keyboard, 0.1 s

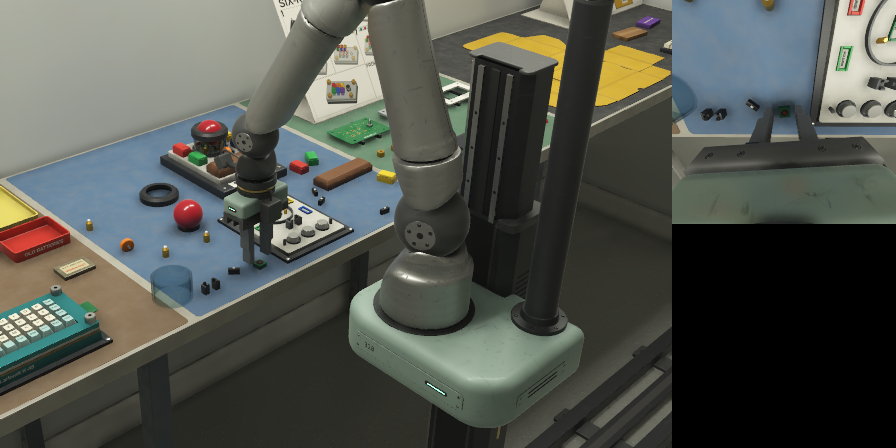R -112 854 1371, 0 100 0, 65 0 76, 31. Base. Camera 883, 2 50 87, 100 -3 0

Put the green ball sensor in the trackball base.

> d1 f4
